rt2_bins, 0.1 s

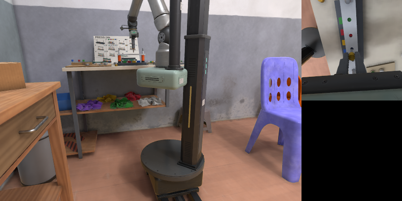R 475 -248 945, 0 0 -100, 71 -71 0, 14. Base. Camera -402 906 876, 51 -82 -26, -85 -52 -1

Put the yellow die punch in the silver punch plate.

0 128 128 125 128 127 128 255 128 128 128
